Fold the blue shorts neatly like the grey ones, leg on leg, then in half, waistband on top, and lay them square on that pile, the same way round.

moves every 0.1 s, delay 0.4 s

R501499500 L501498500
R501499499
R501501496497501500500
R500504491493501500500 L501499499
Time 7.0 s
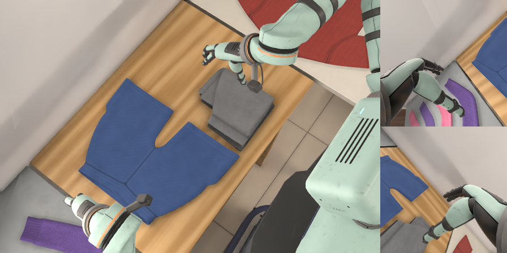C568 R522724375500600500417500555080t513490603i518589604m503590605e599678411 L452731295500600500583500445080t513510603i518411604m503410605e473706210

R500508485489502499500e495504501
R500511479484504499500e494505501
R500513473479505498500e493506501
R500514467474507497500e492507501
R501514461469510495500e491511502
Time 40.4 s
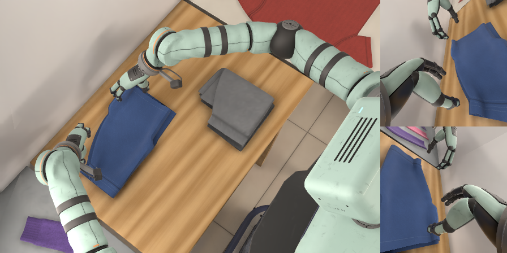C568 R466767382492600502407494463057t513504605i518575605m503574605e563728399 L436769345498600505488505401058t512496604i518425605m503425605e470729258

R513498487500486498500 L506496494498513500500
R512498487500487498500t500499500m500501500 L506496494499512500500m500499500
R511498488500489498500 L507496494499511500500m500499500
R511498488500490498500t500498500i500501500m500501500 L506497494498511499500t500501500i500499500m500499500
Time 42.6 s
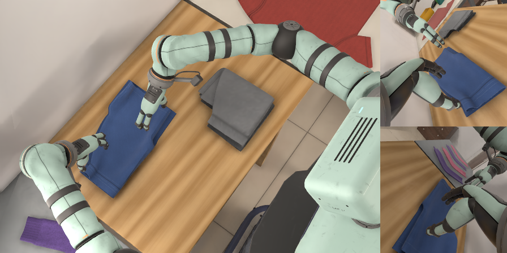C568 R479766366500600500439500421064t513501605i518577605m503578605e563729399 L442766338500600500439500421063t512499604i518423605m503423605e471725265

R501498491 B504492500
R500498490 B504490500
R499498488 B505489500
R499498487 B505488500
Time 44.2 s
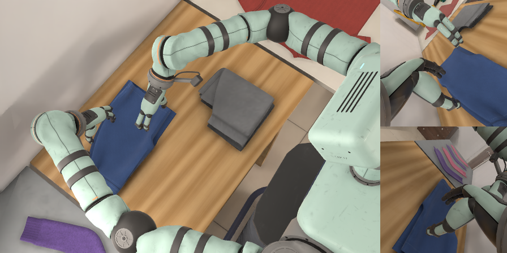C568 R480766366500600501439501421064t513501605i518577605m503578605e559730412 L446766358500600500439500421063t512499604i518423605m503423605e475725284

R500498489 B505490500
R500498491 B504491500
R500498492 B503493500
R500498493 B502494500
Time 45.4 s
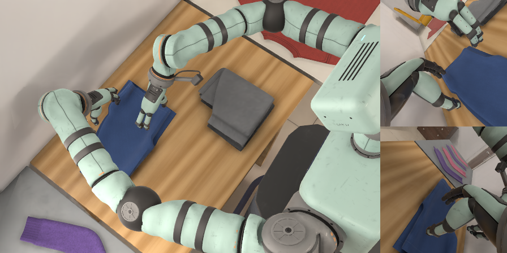C568 R480766366500600500439500421064t513501605i518577605m503578605e556729419 L448766369500600500439500421063t512499604i518423605m503423605e477725296

R498500497 L502502500
R496502494 L502504500
R494504491 L502506500
R492505490 L503508500
R491507490 L503510500
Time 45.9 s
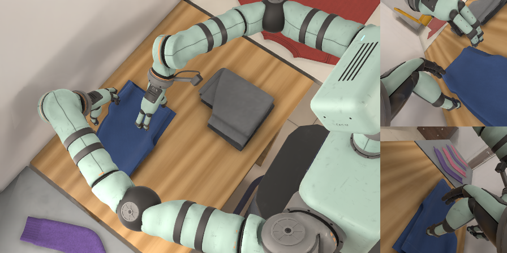C568 R479766366500600500439500421064t513501605i518577605m503578605e556730418 L448767369500600500439500421063t512499604i518423605m503423605e477725296

R490509490 L502511500
R491510490 L502512500
R492512490 L503513500
R493513491 L503513500
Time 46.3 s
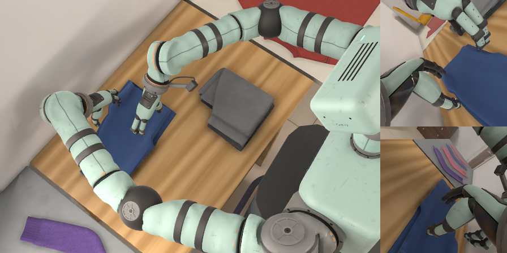C568 R476769363500600500439500420064t513501605i518577605m503578605e553730414 L448770370500600500439500421063t512499604i518423605m503423605e478727297

R495514493 L502512500
R497514495 L502512500
R498514496 L503511500
R498514497 L503510500
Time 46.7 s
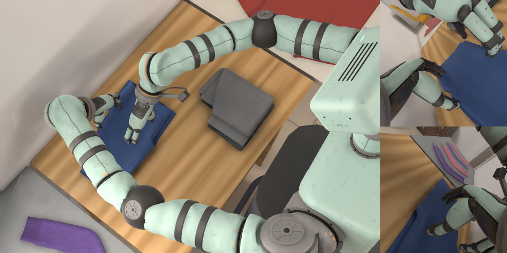C568 R471774358500600500439501420064t513501605i518577605m503578605e550732408 L448776370500600500439500421063t512499604i518423605m503423605e479730298

R500512498500501500500 L502509500
R501510499 L502506500
R501507500 L502503499
R501503500 L502502499
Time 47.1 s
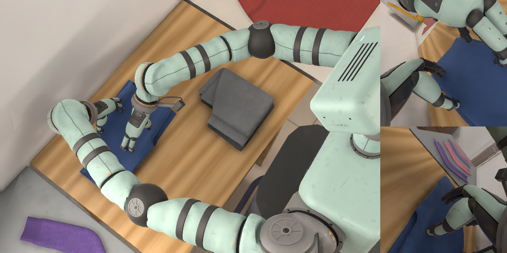C568 R469781356500600500439500420064t513501605i518577605m503578605e548735403 L448783370500600500439500421063t512499604i518423605m503423605e480732300

R501500500
R502499500
hold
hold
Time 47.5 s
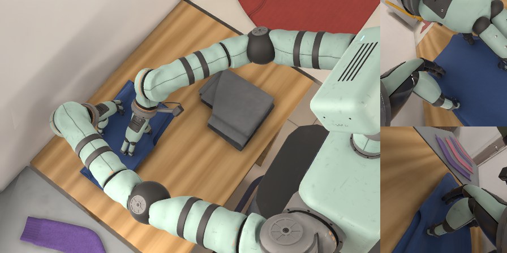C568 R468786355501600500439501421064t513501605i518577605m503578605e548738400 L448787370500600500439500421063t512499604i518423605m503423605e481733301

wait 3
L503497500
hold
L503498499
hold
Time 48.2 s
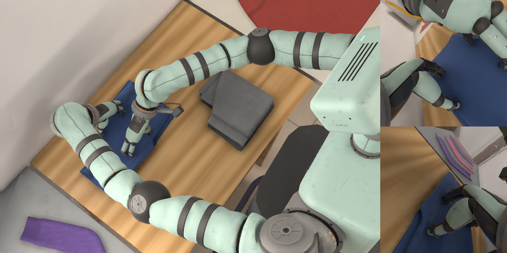C568 R468787355500600500439501421064t513501605i518577605m503578605e549738400 L448787370500600500439500421063t512499604i518423605m503423605e482733302

hold
R501499500 L502499499
R501502500 L502501499
R502503500 L502501500
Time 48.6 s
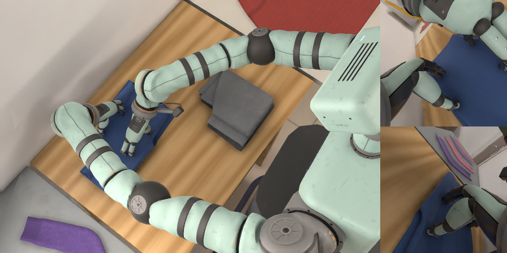C568 R468787355500600500439500421064t513501605i518577605m503578605e549738400 L449787371500600500439500421063t512499604i518423605m503423605e482734301

R502503500 L502500500
R502503500 L502500499
R502503500 L503500499
R502504500 L503500499
R502504500
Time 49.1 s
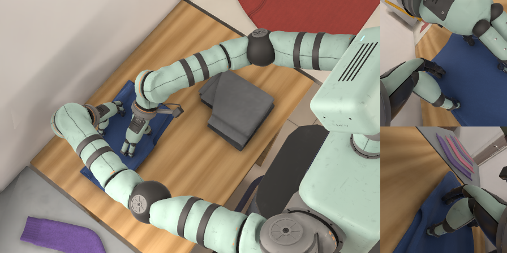C568 R468788355500600500439501421064t513501605i518577605m503578605e549738400 L449788371500600500439500421063t512499604i518423605m503423605e482734302

R502503500500500500500 L501500499
Rt501501500
L501500500
R501502500m501501501
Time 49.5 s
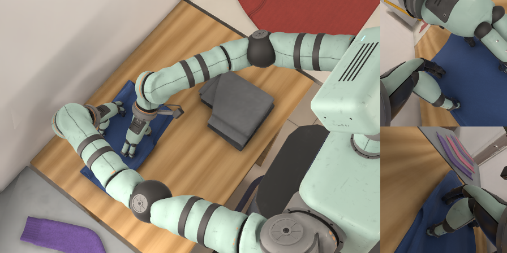C568 R468790355500600500439500421064t512500605i518578605m503577605e549739399 L449789371500600500439500421063t512499604i518423605m503423605e482734302

L502500499t501501500
Rt501502500 L501501499i499499500
R502502500 Lm500499500
hold
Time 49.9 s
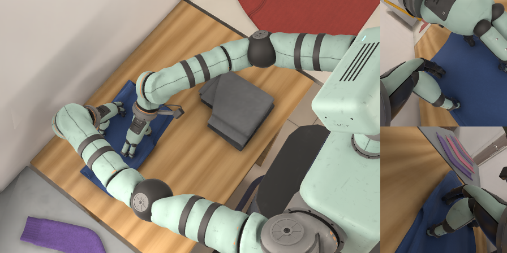C568 R468790355500600500439500421065t512500604i518577605m503577605e549739399 L449789371500600500439500421063t512499604i518423605m503423605e482734303

L502501499
Rt501502500
Ri499501499
hold
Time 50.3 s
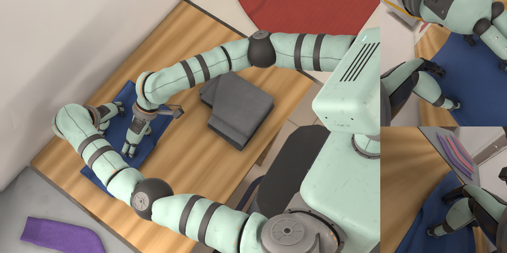C568 R468790355499600500439499421064t512500604i518577605m503577605e549739399 L449789371500600500439500421064t513499604i518422605m504422605e483734303

L501502499t500501500
hold
Ri500500501m501502501 Li500500499
hold
Rt501502501
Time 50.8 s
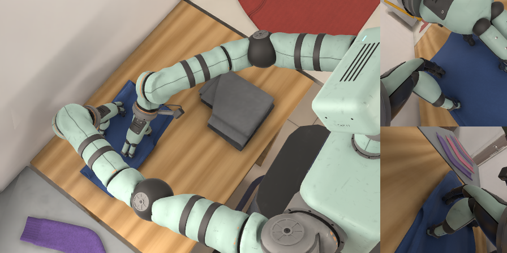C568 R468790355499600500439499421064t513501604i517578605m503577605e549739399 L449789371500600500439500421064t513499604i517422606m504423605e483734303

Rt501505501i500498500m500499500 Lt500496501i500504501m500501501
Rt501511500i500494500m500497499 Lt500489500i500508501m500504500
R501503500t501519499i500489500m500494499 Lt500483500i500511501m500506500
Rt502527497i500483499m500492499 Lt500482499i500511500
Rt502524497i500484499m500491500 L502502499t501481498i500513499m500508500
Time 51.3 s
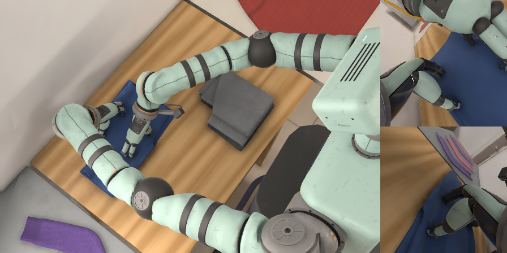C568 R468790355499600500439499421064t513501604i517578605m503578606e549739399 L449790371500600500439500421064t513499604i518422605m504423605e483734303

Rt501514498m500492500 Lt501488498m500507500
Rt500503499i500494499m500496500 Lt500494499i500506499
Rt500492501i500502500m500502500 L502501499t500505500i500498500m499499500
Rt500483502i500508501m500506501 Lt499513501i500492500m499495500
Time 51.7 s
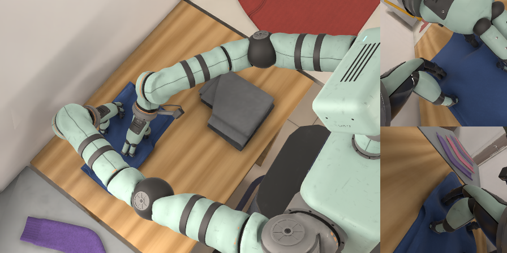C568 R468790355500600500439500421044t513514604i517570605m503572604e549739399 L449789371500600500439500421047t513488605i518430606m504427605e483734304

R502501501t500481502i501510501m500507501 Lt499514501i500491501m500494501
Rt499482501i501510500m500507501 Lt500513501i500491501m500495501
Rt500486500i501508500m500505501 Lt500511500i500493500m500496501
Rt500489500i500506500 Lt500508500
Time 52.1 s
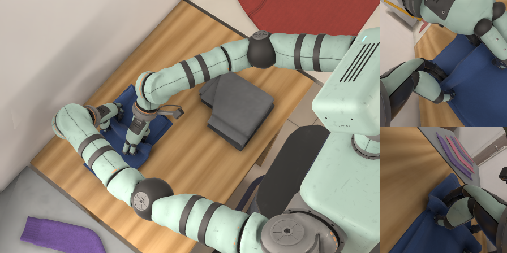C568 R468790355500600499439499421025t513526602i517562604m503565604e549739399 L449789371500600500439500421031t513479603i518437605m504434604e483734303

Lt500506500i500496500
R502503500t500504500i500498500m500500501 Lt500496500i500501500m500501500
Rt501517500i500491500m500496500 Lt500484499i500509500m500504500
Rt502531496i500482498m500491499 L502502498t501471496i500517498m500509499
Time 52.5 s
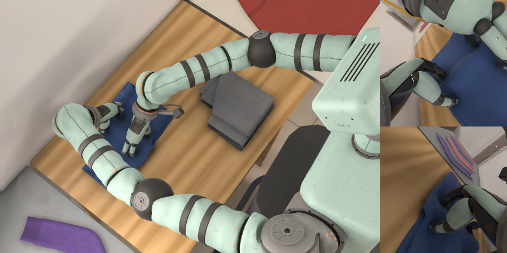C568 R468790355500600500439500421054t512505604i518572605m503573605e549739399 L449789371500600500439500421054t513494604i518428605m504428605e483734303

R501503501t503539490i500476496m500487498 Lt503463491i500524496m500513498
Ri500479495m500487498 L501502499t502473492i500519496m500512498
Rt501512496i500488497m500491499 Lt501489497i500510498m500509499
R502502500t500498502i500494499m500496501 Lt499502502i500504500m500505501
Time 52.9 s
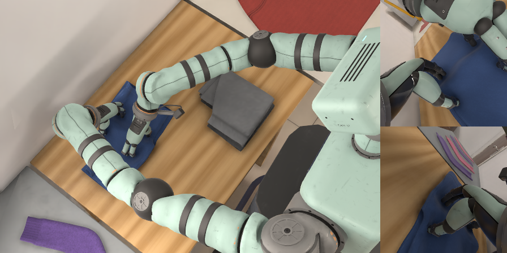C568 R468790355499600500439499421048t512509604i518569605m503571605e549739399 L449789371500600500439500421046t513489604i518431605m504429605e483734303

Rt500495503i500497500m500499501 L502501499t499505503i500502501m500502502
Rt500494503i500499501 Lt499505502i500500501m500500501
R502502501t500489503i500505501m500505501 Lt499510502i500494501m500496501
Rt499483503i500511502m500509502 Lt499516502i500489501m500491501
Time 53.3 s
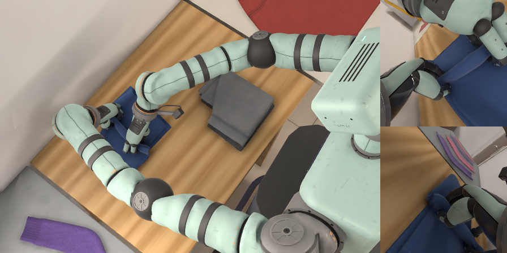C568 R468790355500600500439500421006t514537599i518554603m503557603e549740399 L449790371500600500439500421008t515465600i518446603m504442603e483734303

Rt499482503i500513502m500510502 Lt499518502i500487501m500490501
Rt500483502i500513502m500509502 Lt500516501i500488501m500491501
Rt500485500i500511500m500507501 Lt500513501i500490501m500493501
Rt500488500i500509500m500505501 Lt500510500m500495501
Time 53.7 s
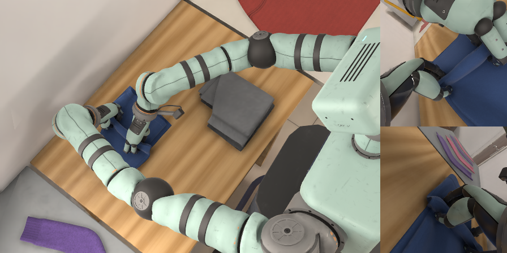C568 R468790355500600500439499421013t513530602i518554604m503557603e549740399 L449790371500600501439500421013t513471602i518446604m504443604e483734303

R501503501 Lt500507500i500494500
Rt501494500i500505500
Rt501500500i500502500 L502502499t500500501i500498500
Rt501511500i500495500m500497500 Lt500490500i500505500m500502500
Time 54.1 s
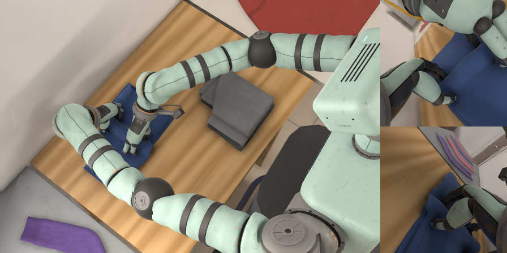C568 R468790355500600500439499421040t512514604i518565606m503567605e549739399 L449789371500600500439500421041t513487604i518434605m504433605e483734304

Rt501521498i500488499m500494499 Lt501481498i500512499m500505499
Rt502530494i500482497m500491498 Lt502472494i499517497m500508498
Rt502522495m500492499 Li499515497m500508499
Rt501509498i500492499m500494500 L502501498t501489498i500508499m500506500
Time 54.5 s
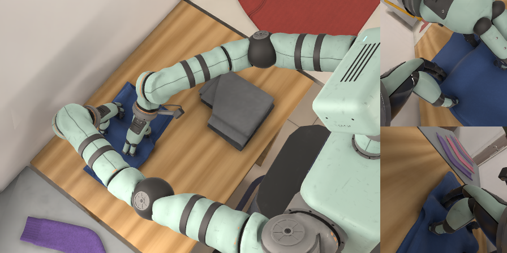C568 R468790355500600500439499421048t512507604i518569605m503568605e549739399 L449789371500600501439500421048t513492605i518431605m503431605e483734303

R502502500t500499501i500497500m500497501 L502500498t500501501i500503500
Rt499496502i500499501 Lt499504502i500501501m500502501
Rt499495502i500500501 L502501499t499505502i500500501
R502503501t500495502i500501501m500500501 Lt499505502i500499501
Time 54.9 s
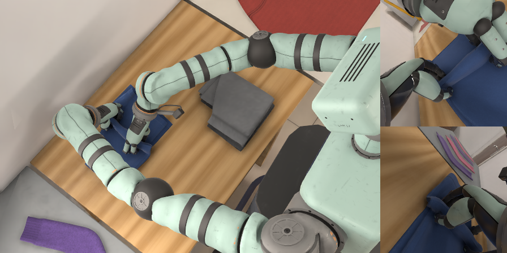C568 R468790355500600500439500421013t514532601i518555603m503559603e549740399 L449790371500600500439500421014t514469601i517445603m504439603e483734303

Rt500492502i500505501m500503501 Lt499508502i500495501m500498501
Rt500488502i500508501m500505501 Lt499512502i500492501m500495501
R502503501t500488502i500509501m500506501 Lt499512501i501491501m500494501
Rt500488501i500509501m500506501 Lt500511501i501491501m500495501
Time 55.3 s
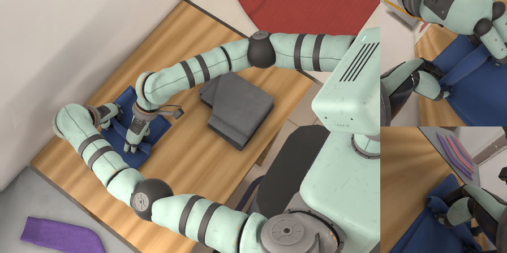C568 R468790355500600500439499421013t513530602i518554604m503557604e549740399 L449790371500600500439500421013t514470602i517447604m504442604e483734303

R501503501t500489501i500508501m500505501 Lt500509501i501492501m500496501
Rt500490501i500507501m500504501 Lt500508500m500497501
Rt500492501i501506501 Li500494500
R501503500t500496500i501503500m500500501 Lt500503500i500498500m500500501
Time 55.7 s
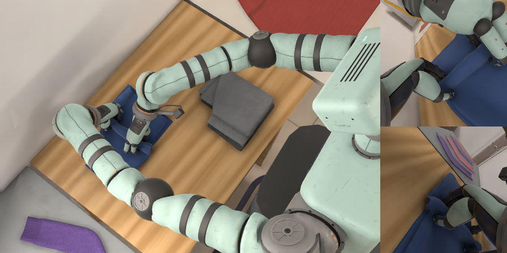C568 R468790355500600500439499421024t513523604i517558605m503560604e549739399 L449789371500600500439500421025t513479604i517442605m503439605e483734303

Rt500504500i500498500m500499500 Lt501494500i500503500m500501500
R502503501t501513498i500493499m500497499 Lt501483498i500510499m500504499
Rt502521496i499488498m500495499 Lt502473493i499516496m500508498
Rt502523494i500486497m500493499 L501501498t502474492i499517495m500509498
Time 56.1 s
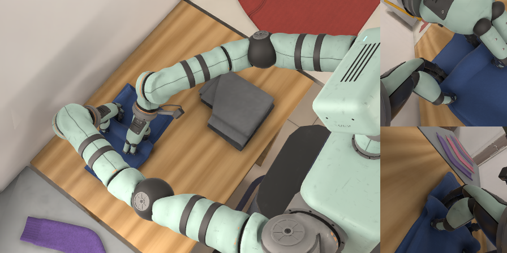C568 R468790355500600500439500421036t513514605i517563605m503564605e549739399 L449789371500600500439500421037t512486604i518437605m503436605e483734303

Rt501513497i500491498 L501501498t501487496i500509498
Rt500504499i500495499m500497500 L502501499t500496499i500504499m500502500
Rt500498501i500498500m500500501 Lt500503501i500500501m500499501
R502502501t500496502i500499501 Lt499511503i500494502m500497502
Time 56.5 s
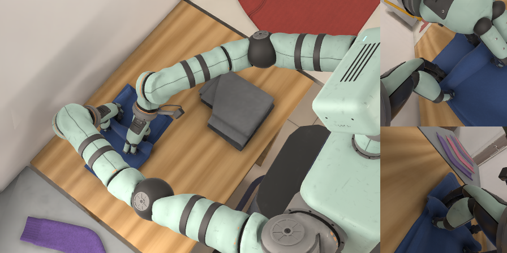C568 R468790355500600500439500421024t513523603i518558605m503561604e549739399 L449790371500600500439500421018t513473603i518444604m504440604e483734303

R502503501t500496502i500500501 Lt499514503i500492502m500496502
Rt499496502 L502502499t499513503i500491502m500495502
Rm500500501 Lt500511502i500492502
Rt500497501 Lt500509501i501493501m500496501
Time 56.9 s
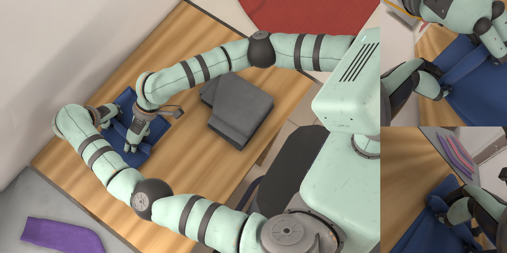C568 R468790355500600500439499421010t514532602i518553604m503556604e549740399 L449790371500600500439500421010t514469602i517448604m503444603e483734303

Lt500508501i501493501m500497501
Ri500501500 Lt500504500i501496500m500500501
Rt500495501i500502501m500501501 L502503499t500499500i500499500m500499500
R501503501t500493501i500504501m500502501 L502502499t501490498i500505499m500502499
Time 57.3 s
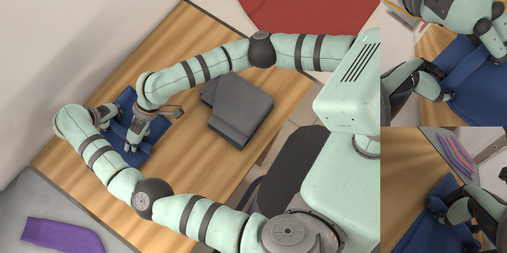C568 R468790355499600500439499421013t513529603i517553605m503556605e549740399 L449789371500600500439500421026t513480604i517442605m503441605e483734303

Rt500492501i500505501 Lt501482496i499511498m500505499
Rt500493501 Lt502474492i499516496m500507498
Rt500493501i501506501m500502501 Lt502481493m500506498
R502503500t500493501i501506501m500503501 L501502499t501492498i500506498m500503500
Lt500498500i500504499m500502501
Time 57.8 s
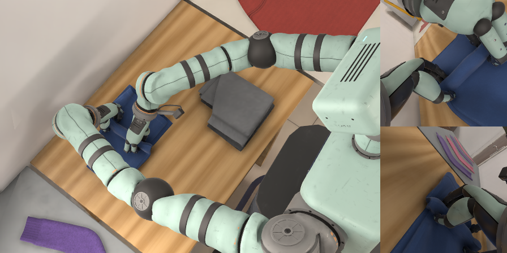C568 R468790355500600500439499421016t513526604i517553605m503556605e549739399 L449789371500600500439500421024t513478604i518443605m504441604e483734303

Rt500495501i500506501 L502502498t500501501i500502500m500501501
R501503501i500505500 Lt500502501
Rt500502500i500499500m500499500 L501503498i500501500
Rt501510498i500493499m500497499 Lt499504501i500498501m500499501
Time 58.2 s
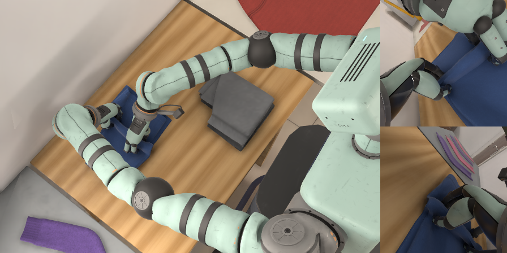C568 R468790355500600500439500421023t513521604i518556605m503557605e549739399 L449790371500600500439500421007t514467602i517449604m503446604e483734304

Rt501518495i499488497m500494498 Lt499507502i500496501m500498501
Rt502520494i499487496m500493498 Lt499508502i500495501
R501503500t502520492i499486495m500493498 Lt499506502i501496501m500500501
Rt502514495i500489497 L502502499t500506501
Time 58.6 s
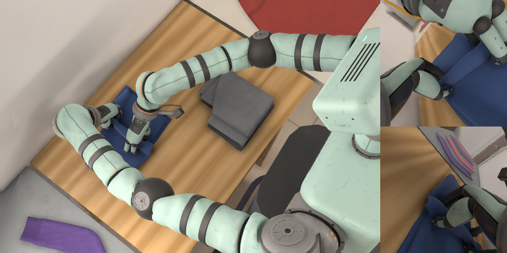C568 R468790355500600500439500421024t513521604i518557605m503558605e549739399 L449790371500600501439501421009t514469603i517449604m503446604e483734303

R501503501t502511496i500491497 Lt500506501m500500501
Rt501508497i500493498m500497500 Li500496501m500500501
R502503501t501509497 Lt500499500i500499500
Rt501507498 Lt501488497i499506498m500503499
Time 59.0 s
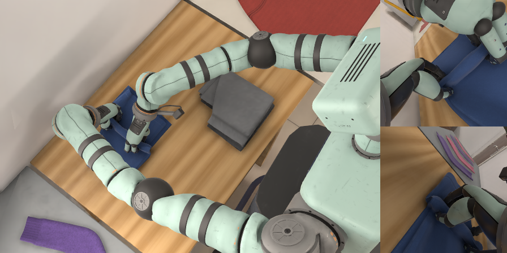C568 R468790355500600500439500421006t513532602i517550604m503552603e549740399 L449790371500600501439500421014t513473604i518447605m503445605e483734303

Rt501506499i500494499 Lt502480493i499512496m500506497
Rt501504499i500496499m501498500 Lt502478491i499513495m500507497
Rt501511496i500492497m501496499 Lt503474487i500516493m500509497
R502503501t501513495i500490497m500495499 Li500517493
Rt503522490i499484494m500492497 Lt504470482i499520490m501511496
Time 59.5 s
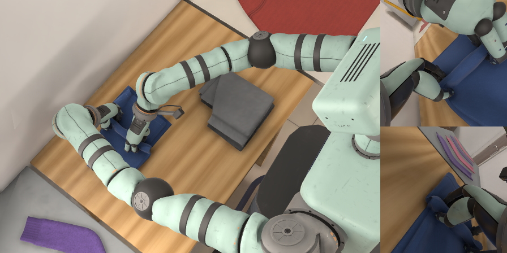C568 R468790355500600500439499421006t513532602i517550604m503551604e549740399 L449790371500600500439500421013t513473604i518448604m503446605e483734303

Rt504528485i499480491m500490496 L502503499t503470482i495520490m501512495
Rt505532480i499477487m501488494 Lt504468480i494520490m501513495
Rt506533479i500475487m501487494 Lt505468480i497523488
R501502501t506533479 Lt506467479m500514494
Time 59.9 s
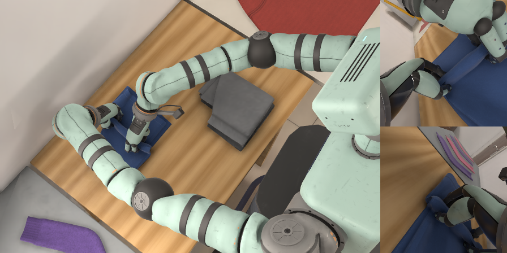C568 R468790355500600500439499421005t513532603i518549604m504551604e549740399 L449790371500600500439500421004t515466602i521452604m503449604e483734303

Rt505534479 Li498524487
Rt505534478i499475486m500486494 L502502499t506466478m501514494
R501503501i499474486 Lt506466478m502514494
Rt506535478 Li498525487
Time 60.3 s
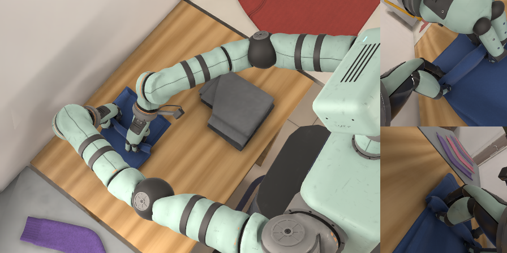C568 R468790355500600500439499421003t513533602i518548604m504550604e549740399 L449790371500600501439500421002t513466602i519452604m504449604e483734304

Rm502486493 Lt506465477
Rt506536477i499474485 Lt506464477m502514494
Li498525486
Ri499474485m498486493
